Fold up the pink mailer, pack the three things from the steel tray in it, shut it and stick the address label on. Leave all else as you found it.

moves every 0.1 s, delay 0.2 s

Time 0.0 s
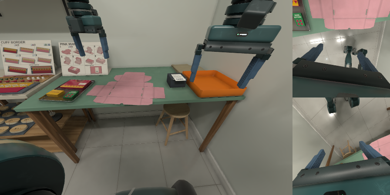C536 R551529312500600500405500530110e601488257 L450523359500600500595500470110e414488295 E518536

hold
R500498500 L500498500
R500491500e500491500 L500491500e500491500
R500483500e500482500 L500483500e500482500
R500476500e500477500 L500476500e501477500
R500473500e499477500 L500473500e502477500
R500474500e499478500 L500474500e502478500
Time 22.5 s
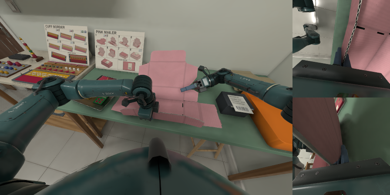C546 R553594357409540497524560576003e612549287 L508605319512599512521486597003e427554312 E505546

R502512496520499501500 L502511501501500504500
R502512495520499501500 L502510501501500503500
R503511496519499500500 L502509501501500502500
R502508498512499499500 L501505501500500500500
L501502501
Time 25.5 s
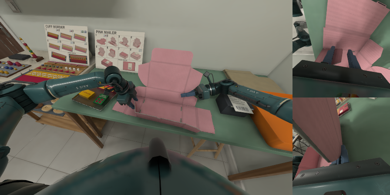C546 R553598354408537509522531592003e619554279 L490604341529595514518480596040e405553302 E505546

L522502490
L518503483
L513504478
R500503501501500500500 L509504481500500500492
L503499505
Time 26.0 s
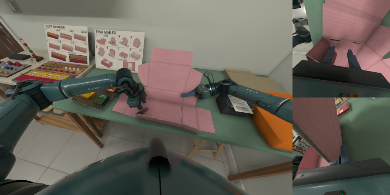C546 R553597354408537509521532592003e619554279 L500605333529594515518480596040e412554306 E505546

L497494532499500499484
L488491543497501495500
L481492537494502490476
L474493528492502484500
L471495520490503480500
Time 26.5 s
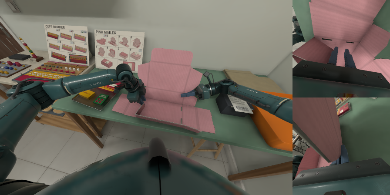C546 R553597354407537508521532592003e619554279 L494602348539592508518484597008e411554306 E505546

L470498520489503480500
L471502523489504480500
L475507528489504483500
L479511531491505486500
L488512531493504489500
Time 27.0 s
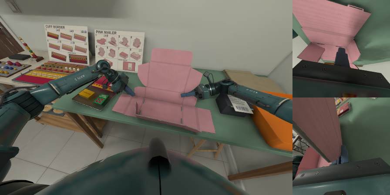C546 R553597354408537508521532592003e619554279 L480602358566574491519495598000e405560300 E505546

L497511528496502493500
L502510526498502496500
L508509523499501497500
L524508514499500498500
L532505504
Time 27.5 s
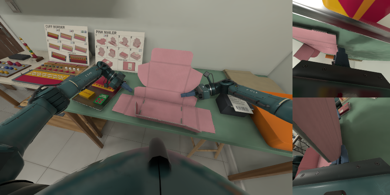C546 R553597354407537508521532592003e619554279 L478608372576562482524500597000e425561310 E505546

L520499490
L502495479500498501500
L495493475500495501500
L498493474501492502500
L503493475501490504500
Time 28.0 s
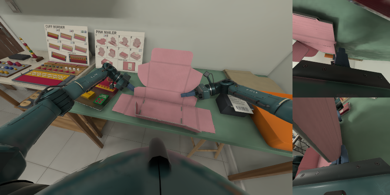C546 R553597354407537508521532593003e619554279 L486606365576563485519500598000e419564306 E505546

L508494476500489505500e468494483
L513495478499488504500
L517496480499487504500
L520497484499487505500
L523498488500488505500
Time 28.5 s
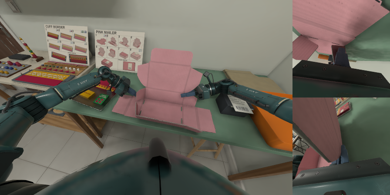C546 R553597354407537508520532593003e619554279 L492603354571570502496500600000e403562298 E505546

L525500494499489504500
L527502498499489504500
L527503505499488504500
L523503508499489503500
L513502506499494502500
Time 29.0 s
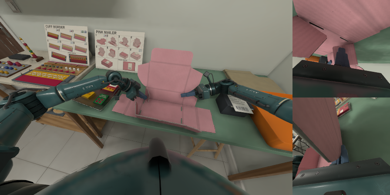C546 R553597354407537508521532592003e619554279 L504604353564575515477500597000e408560302 E505546

L504501502
R500503500
hold
hold
hold
L500502500
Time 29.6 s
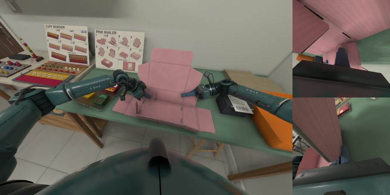C546 R553597354407537509521531593003e619554279 L507604354562577518472500596000e411559304 E505546

hold
hold
hold
L487495485500502500500
L472489473500505500500
L462485482500510498500
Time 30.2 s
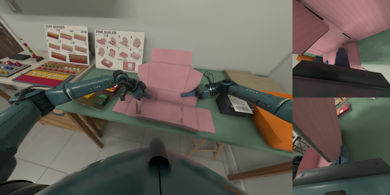C546 R553597354407537509521532592003e619554279 L505604351562577517473500596000e408559302 E505546

L461486500500515496500
L461487512500518496500
L461489517500518496500
L459495519500516496500
L455501519500514497500
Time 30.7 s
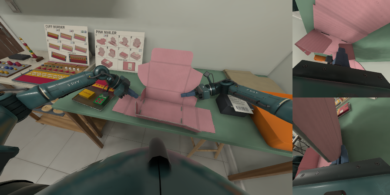C546 R553597354407537509521531593003e619554279 L485597350569573501499501600000e397556295 E505546

L453506519500511499500
L453509519501510500500
L453511519501509501500
R500502500502500499500 L457511518500508501500
R499493497507500498500e508492493 L474510512500505501500
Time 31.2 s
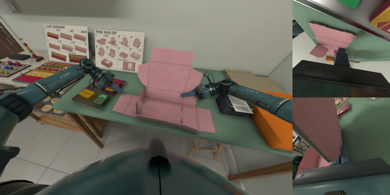C546 R553597354408537509521531593003e619554279 L458600360570570485521500598000e399557297 E505546

R498484493513500497500 L491508505
R497476490516500496500 L500507500
R497476488517499496500 L501507500
R497478487516499497500 L501507500
R497479486516499497500 L501507500
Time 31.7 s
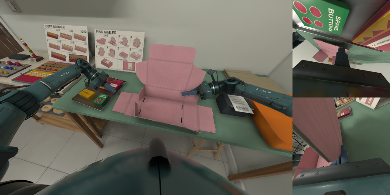C546 R552588349410540518523507597003e626548271 L453604362569571483524500597000e402557299 E505546

R496479485517500496500 L502507500
R496481485515500496500 L504507499
R497488490510499498500 L516505496
R499497497503499500500 L527501492
R502508507494500502500 L523494490
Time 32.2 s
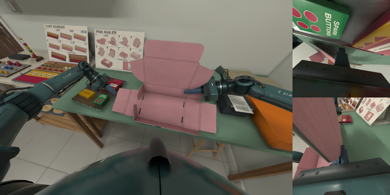C546 R551579343412539527522483596003e632545261 L458607361569571483524500597000e403559299 E505546

R503516513488500503500 L513486489
R503521515485500504500 L507484489
R502522515485500505500 L508485487e490492495
R502523514485501505500 L509486486
R502523513485501504500 L509485486
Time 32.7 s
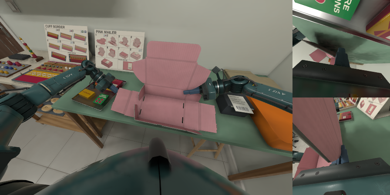C546 R552587348410540518522505598003e627548270 L464601356568571484523500597000e399557296 E505546

R502524513484502504500 L510483485
R502523511487502503500 L511481486500500500513
R500515502501502499500e498503502 L513483488503498501500
R499504495515502495500 L513486489506496502523
R498502490522502493500 L514487489508495502500
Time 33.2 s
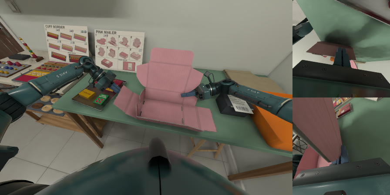C546 R553597353408537511521523595003e620553278 L470592349568573487521497598016e395554293 E505546

R498503490522501494500 L514488490507494503518
R499503493515500496500 L514489490508494503500
L513491490508495504516
L511494489509497507500
L509497488511499510516
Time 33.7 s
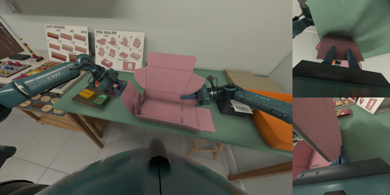C546 R552597349410538521522498598003e626553270 L477586344564577503513485598047e390551290 E505546

L506502486512501513500
L504504485512502514517
L504504484512503515500
L505504484513503515516
L505504484513503515500
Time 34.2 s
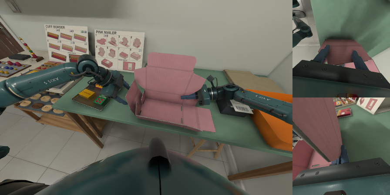C546 R552597349410538521522498598003e626553270 L480587336542588522521467592079e390547291 E505546

L504505484512503515516
L504505485512502516500
L504505486512502514500
R501504500501501499500 L503502490508502509500
L501501496
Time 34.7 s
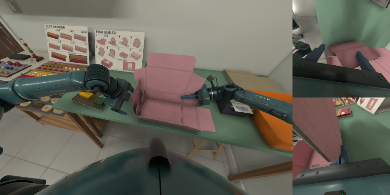C546 R552597349410539521522498598003e626553270 L482589328521590539534456583100e397546298 E505546

hold
hold
L503503499502494500497
L507505497504487499500
L509506495505484498500
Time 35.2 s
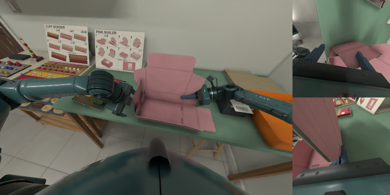C546 R552597349410539521522498598003e626553270 L483589327516588544531453582097e399546300 E505546

L509505496505483498500e522507514
L508506496505484498500
L508505497504484499500
L508505498502483500500e528501515
L508504500500483500500e528493515
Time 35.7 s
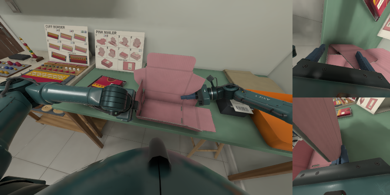C546 R552597349410539521522498598003e626553270 L487592325505584555507445583097e411551307 E505546

L507504500499483500503e528491513
R501504500501500499500 L507504501499484500500e526491511
R500504499501497499500 L508501510498494501500e513482508
R500504498501494499500 L509499519497505500500e500478503
R500504497501494499500 L508498520498511500500e493485499
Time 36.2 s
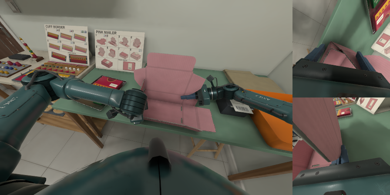C546 R552597349410539520521498598003e626553271 L491593326490584553485446583100e424546313 E505546

R500504497501494499500 L507498516499514500495e490493497
R500504497 L507499508501516500500e489494497
L506499502501518500500e487495496
L507499500501519500500
L507499500500519500500
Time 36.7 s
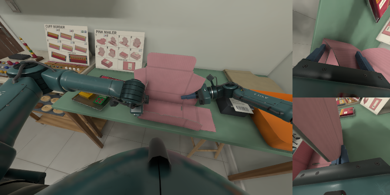C546 R552596349409539516516497599003e625553272 L494592332504585553506447585095e419540312 E505546

L506501499498519501500
L506502500496519502492
L505503500494518503500
L505504500493517503500
R499504497500497499500 L505504499492516504500
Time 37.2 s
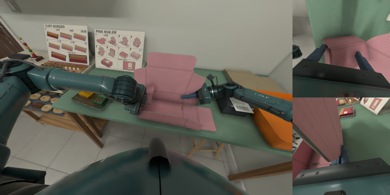C546 R553596349409539516517497599003e625552272 L497592332518588544534452581089e413538309 E505546

R499504497500498499500 L504504499491515506500
R499504498500499500500 L502506499489512508500
R499504498500501500500 L501507499489509509500
R499504499500502500500 L500507498489508508497
R499504499500502500500 L499507497490509508500
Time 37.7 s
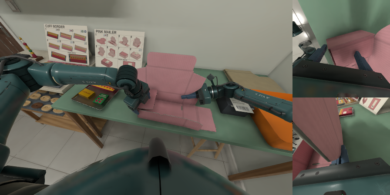C546 R552596349410539518519497598003e626552271 L498595331516596523556472578088e416536311 E505546

R500504500500502500500 L497508498493511507500
R500504500500502500500 L495508497495514506500
L494508498496515505500
L494508498496516504500
L494508499496516504500
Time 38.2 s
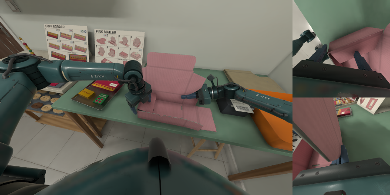C546 R552596350410539521522498598003e626552270 L496598330509599509576487564086e419536312 E505546

L494508500497516504491
L497509503501517507500e508497503
L499510507505519510485e517495506
L500510510508520512500e519493507
L500510512509520512491
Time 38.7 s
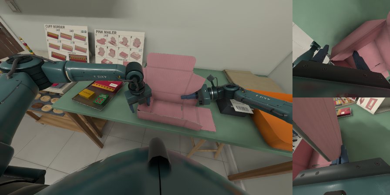C546 R552597350410539521522498598003e626552270 L495602332501600510593496536068e421536313 E505546

L501509516511519508500
L502510520512519504491
L502511522513520502500
L502510523514520500489
L501509523514520498500
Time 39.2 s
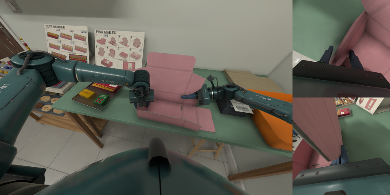C546 R552596350411539522523498597003e626552270 L496606342498595532600502500047e426535315 E505546

L498508522512518497489
L498505515508511498500
hold
L496504503
L496504503500499501490
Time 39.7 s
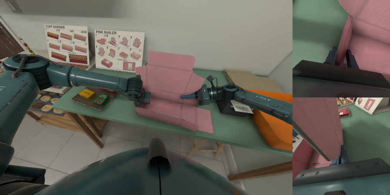C546 R552596350411539524525498597003e626553270 L497608348510589544598499479032e421536313 E505546

hold
R501504498 L494504503
hold
L495504502500498503490
L496504502500498503490
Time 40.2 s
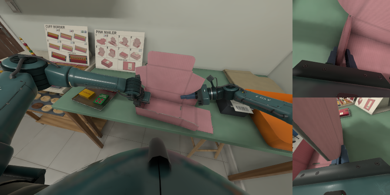C546 R552596350411539524525498597003e626553270 L497608349512589544597498478026e420536313 E505546

L498505501500498503490
L498505501500498504490
L498505501500498503490
L499505501499498503491
L499505501499498504491
